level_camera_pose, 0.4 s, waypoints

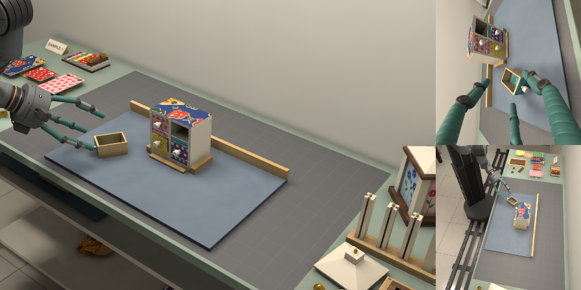R -295 774 1239, 77 56 30, 6 41 -91, 87. Base. Camera 864, 3 54 84, 100 -5 0
R426694560577556530506541409087 B500500500

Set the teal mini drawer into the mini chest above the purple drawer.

R433703563578556529504542409087
